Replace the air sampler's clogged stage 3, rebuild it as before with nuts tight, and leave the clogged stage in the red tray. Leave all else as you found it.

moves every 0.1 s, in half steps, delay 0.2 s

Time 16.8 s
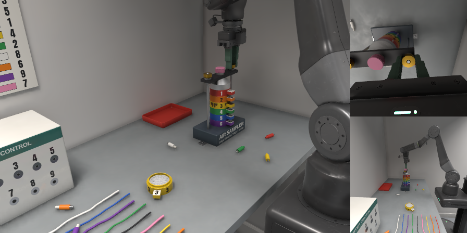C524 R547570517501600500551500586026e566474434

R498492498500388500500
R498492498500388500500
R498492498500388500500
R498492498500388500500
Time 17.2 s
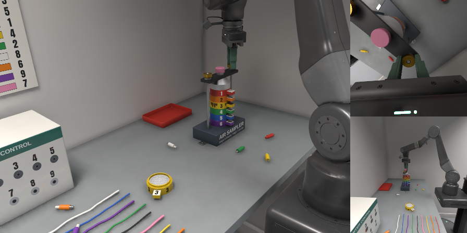C524 R547570517501600500470500596026e566474434

R498492496500388500500
R498492496500388500500
R498492496500388500500
R500492496500392500500
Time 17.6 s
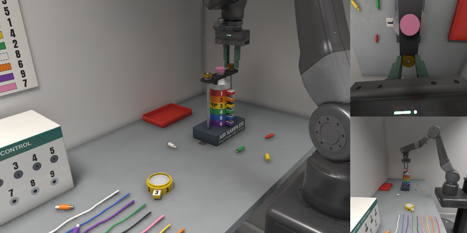C524 R547570517500600501409500542026e566473434

R500492496500430500500
R500492496500474500500
hold
hold
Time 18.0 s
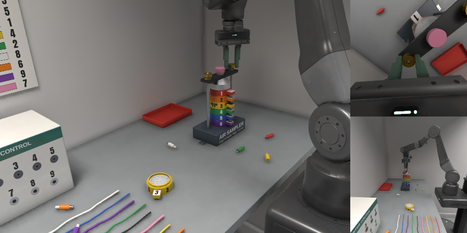C524 R547570517500600501402500482026e566473434

R500492496500500500512
hold
hold
hold
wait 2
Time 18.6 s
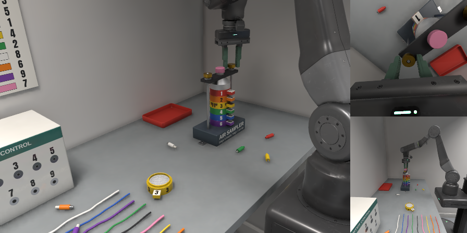C524 R547569517500600501402500481038e566473433

R500500498498520500500
R500500496500564500500
R500500496500598500500
R500498496500610500500
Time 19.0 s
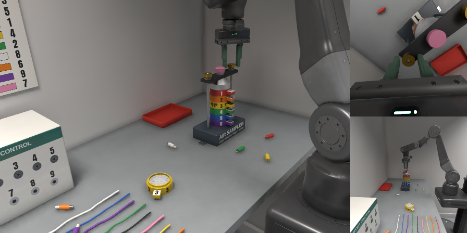C524 R547569517500600500400500493038e566473434

R500498498500612500500
R500498498500612500500
R500498498500612500500
R500500496500612500500
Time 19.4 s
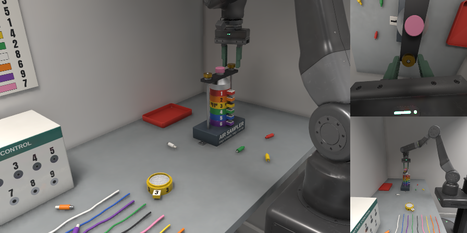C524 R547570517500600500426500568038e566473434

R500500496500612500500
R500498496500612500500
R500498498500612500500
R500498498500612500500
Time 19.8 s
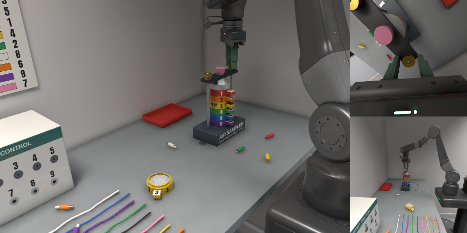C524 R547570517500600500501500600038e566473434

R502498498500612500500
R502498496500612500500
R500498496500612500500
R500498498500610500500
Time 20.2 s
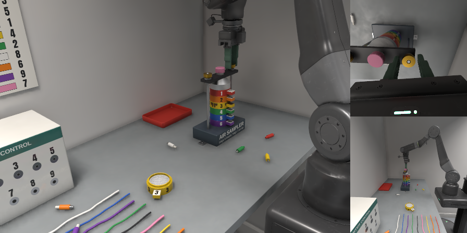C524 R547570517500600500575500566038e566474434

R500500498500610500500
R500500498500612500500
R500498496500612500500
R500498496500612500500
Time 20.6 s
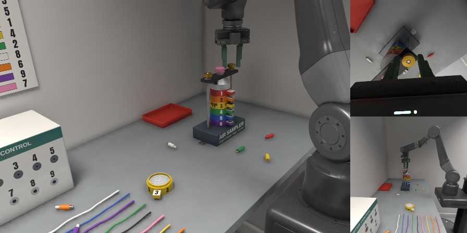C524 R547570517500600500599500490038e566474434

R500498498500612500500
R500498498500612500500
R500498498500612500500
R500498496500612500500
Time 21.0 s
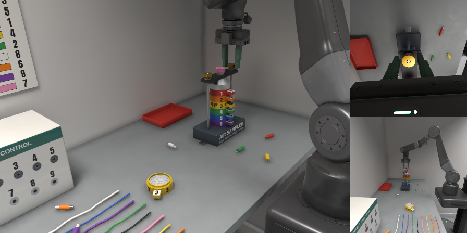C524 R547570517500600499559500419038e566474434

R500500498502612500500
R500500498502612500500
R500498496500612500500
R500498498500612500500
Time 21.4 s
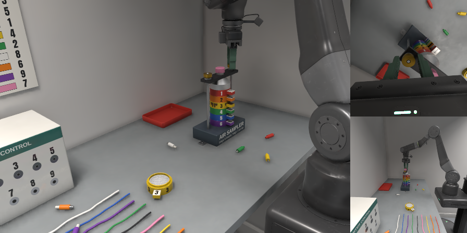C524 R547570517499600500480500402038e566473434

R500498498500590500500
R500498498500546500500
R500498496500514500500
hold
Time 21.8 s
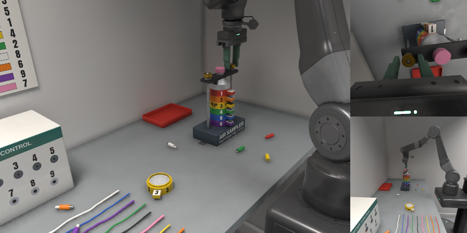C524 R547570517500600500423500436038e566474434

hold
R500498498500498500462
hold
hold
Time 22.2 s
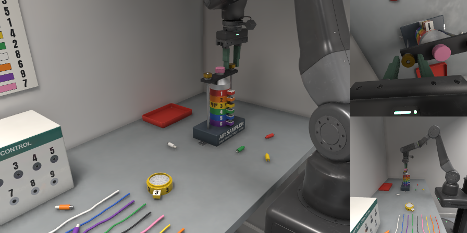C524 R547570517500600500420500441038e566474434

hold
hold
hold
R500498496500480500500
R500498496500436500500
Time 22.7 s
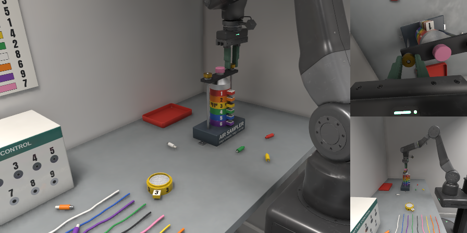C524 R547570517500600500420500440027e566474434

R500498496500402500500
R500498496500390500500
R500496496500388500500
R500496496500388500500
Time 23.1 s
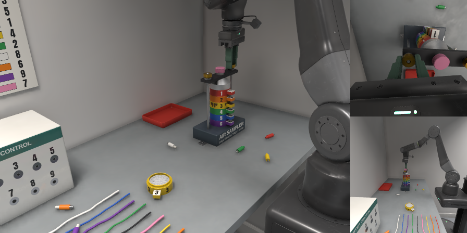C524 R547570517500600500460500408027e566474434

R500496498500388500500
R500494498500388500500
R500494498500388502500
R500494498500388502500
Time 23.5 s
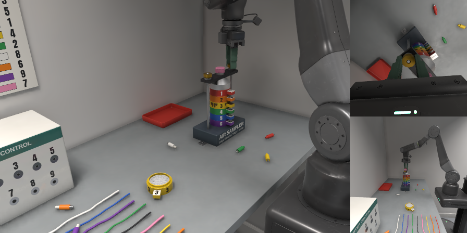C524 R547570517500600500541500409027e566474434

R500494498500388500500
R500494498502388500500
R500494498502388500500
R500494498500388500500
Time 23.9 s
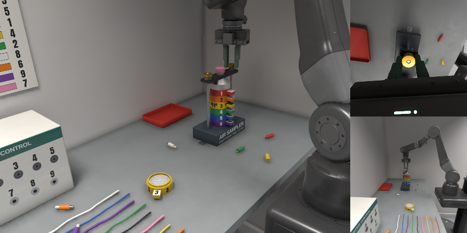C524 R547570517500600499595500469027e566474434

R500494498500388500500
R500494498500388500500
R500494498502388500500
R500492498502388502500
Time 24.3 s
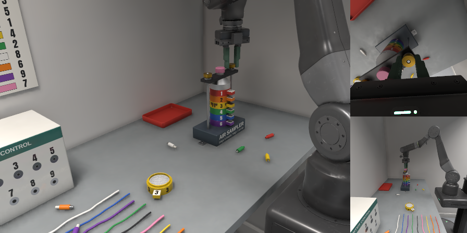C524 R547570517501600499587500549026e566474434

R498494498500388500500
R498494498500388500500
R498494498500388500500
R498494498500388502500
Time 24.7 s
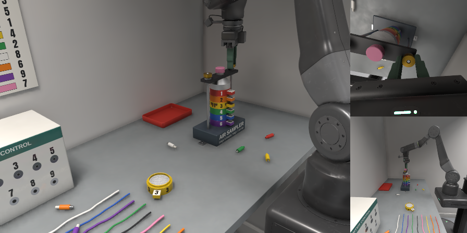C524 R547570517501600500522500598026e566474434

R498494498500388502500
R498494498500388500500
R498494498500388500500
R498494496500388500500
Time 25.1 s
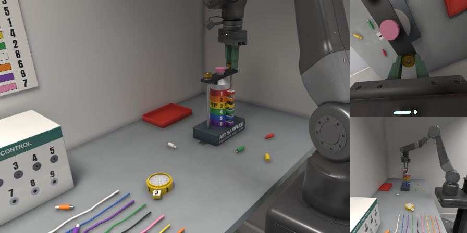C524 R547570517500600500442500582026e566473434

R498494496500388500500
R498494496500388500500
R500494496500408500500
R500494496500452500500
